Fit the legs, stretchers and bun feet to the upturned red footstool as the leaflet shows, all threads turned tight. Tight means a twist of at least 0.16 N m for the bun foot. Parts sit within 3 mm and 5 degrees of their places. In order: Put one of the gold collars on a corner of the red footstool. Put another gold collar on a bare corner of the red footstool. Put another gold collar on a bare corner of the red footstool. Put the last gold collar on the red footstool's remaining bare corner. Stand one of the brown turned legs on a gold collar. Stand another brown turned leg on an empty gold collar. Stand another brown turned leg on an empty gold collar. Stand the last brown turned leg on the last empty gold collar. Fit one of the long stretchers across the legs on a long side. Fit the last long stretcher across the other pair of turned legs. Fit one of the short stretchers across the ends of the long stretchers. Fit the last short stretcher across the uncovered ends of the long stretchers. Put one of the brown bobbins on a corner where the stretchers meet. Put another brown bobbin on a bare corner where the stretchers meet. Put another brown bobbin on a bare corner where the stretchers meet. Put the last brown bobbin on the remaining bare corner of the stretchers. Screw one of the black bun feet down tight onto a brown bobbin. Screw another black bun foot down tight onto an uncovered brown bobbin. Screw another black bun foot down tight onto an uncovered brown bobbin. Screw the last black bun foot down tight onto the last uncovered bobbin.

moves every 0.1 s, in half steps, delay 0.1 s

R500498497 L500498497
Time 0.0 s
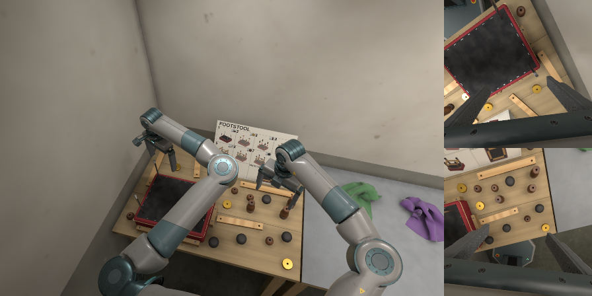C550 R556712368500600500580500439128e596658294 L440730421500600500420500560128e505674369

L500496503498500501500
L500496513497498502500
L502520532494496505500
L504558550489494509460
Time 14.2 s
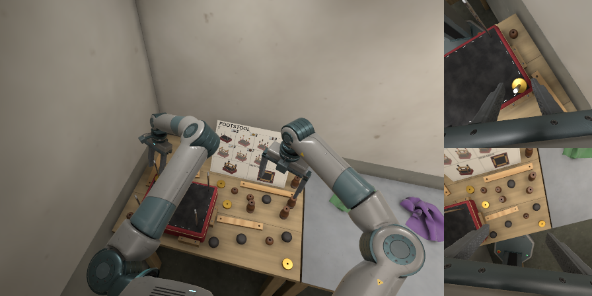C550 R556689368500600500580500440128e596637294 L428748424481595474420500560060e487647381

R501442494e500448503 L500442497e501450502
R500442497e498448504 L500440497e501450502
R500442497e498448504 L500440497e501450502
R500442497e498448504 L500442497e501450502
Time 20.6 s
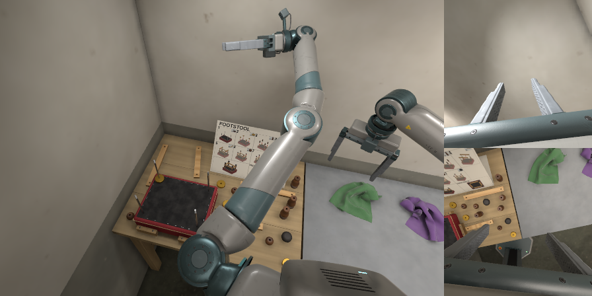C550 R614667371499600500582500442128e655613299 L506601443401503484487545588060e558623372

hold
hold
hold
hold
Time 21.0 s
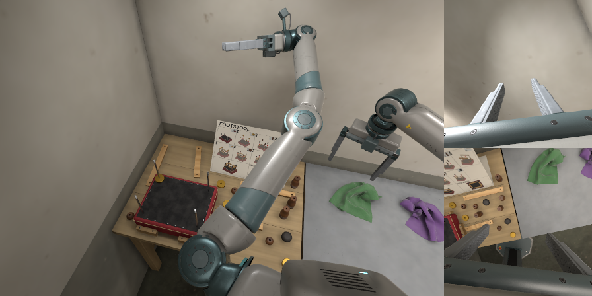C550 R612667371500600500582500443128e656612299 L504601443401504484488545588060e559623372

hold
hold
hold
hold
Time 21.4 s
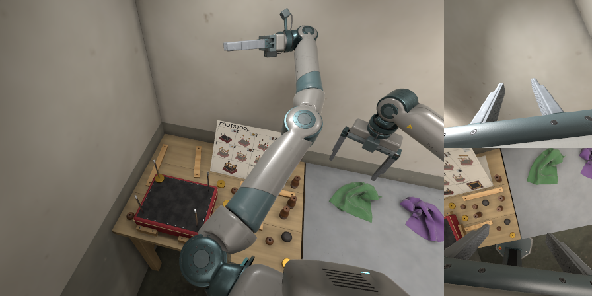C550 R614667371500600500582500442128e656613299 L506601444401503484488545588060e559623372

hold
hold
hold
hold
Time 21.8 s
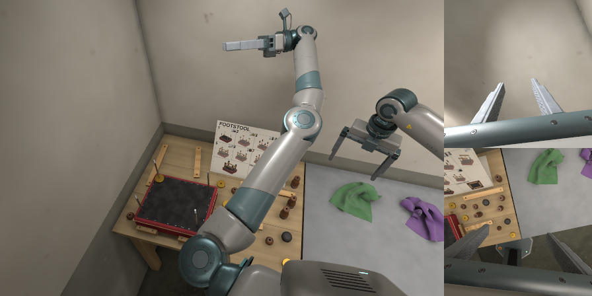C550 R613667371500600500582500442128e656613299 L505601443401504484488545588060e559623372

L497496492
L491494492498498501500
L484488490497496505500
L476484489493492508500
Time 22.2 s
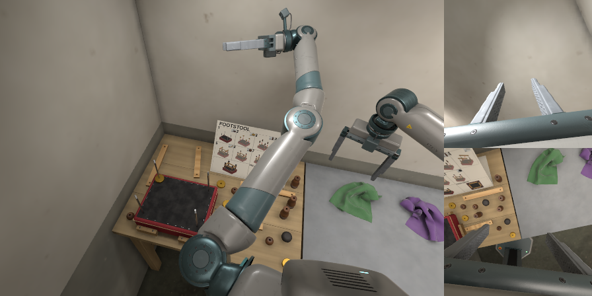C550 R614667371500600500582500442128e656613299 L505601443401503484487546588060e559623372

L469478486490488510500
L462474484487486513500
L457468481484482515500e466526535
L453460476481478518500e460532540
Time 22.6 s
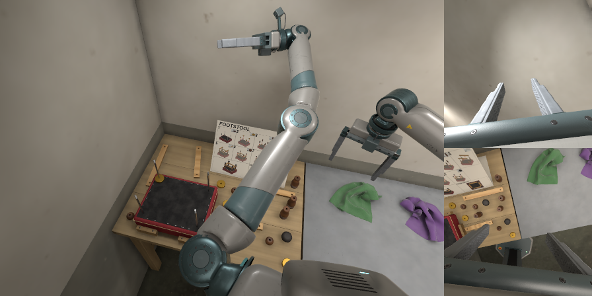C550 R613667371500600500582500442128e656613299 L501598442402497478480549585060e556624375

L450454473481474521500e454534542
L451448467477470523500e451532541
L453444463476466524500e448534541
L460440460472460525500e441538544
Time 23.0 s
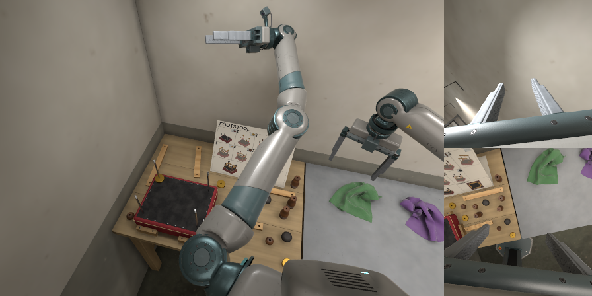C550 R613667371500600500582500442128e656613299 L492591438408483466462555574060e551629380

L468436456472456525500e438540541
L480434455471450528500e433542541
L493434452471446528500e431544542
L508436453471442528500e428550542
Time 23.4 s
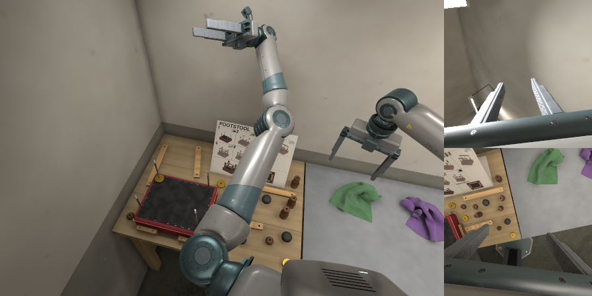C550 R613667371500600500582500442128e656613299 L486580432422463449438558552060e542635387

L525440454474438528500e424548540
L542446459475432530500e419552536
L558456464480428529500e415550532
L576470473484424531500e408552529
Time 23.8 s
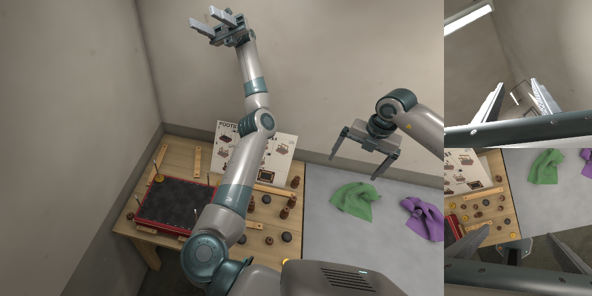C550 R613667371500600500582500442128e656613299 L489570425452443433416552516060e531643393

L593486482489422532500e407548525
L606506492493420533500e411550523
Re497502505 L617528502501420533500e410550518
L625552513507422535500e405548512
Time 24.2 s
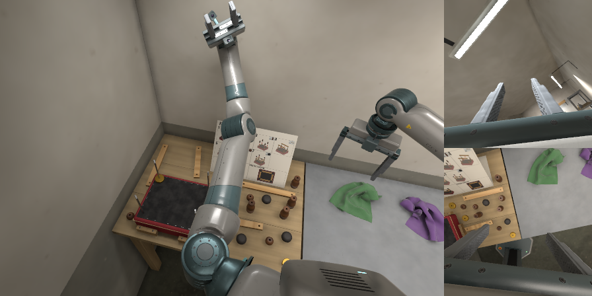C550 R613667371500600500582500442128e656613299 L503567423496433426411536472060e517653397

L627578524513424538500e405546509
L624606534520426541500e406544503
L616632540524430543500e404546502
L606658546530436545500e403540498
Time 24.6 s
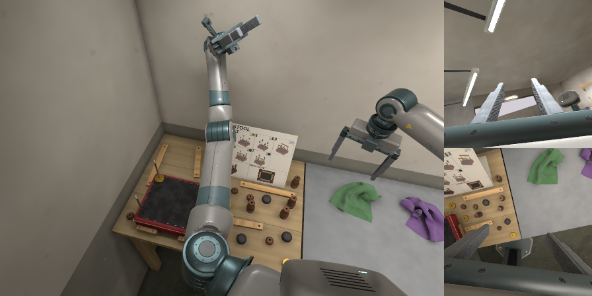C550 R613667371500600500582500442128e656612299 L525579427542441431426522436060e501662399

L589682551535442547500e407536495
L570702552538450551500e407530489
L548718551540458553500e411528484
L525732544541466554500e411524484
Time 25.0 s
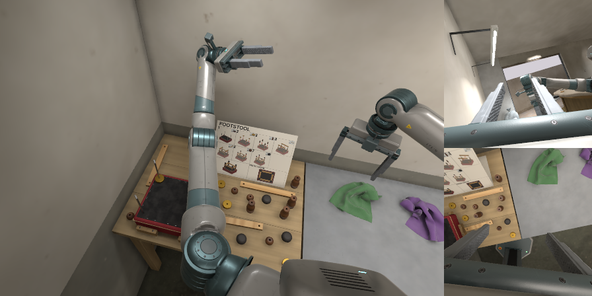C550 R613667371500600500582500442128e656613298 L541608436577469444447519417060e485670398

L500740538541474554500e415522480
L475742530539482556500e419518478
L452740520538490554500e423514477
L431736509535498554500e427508476
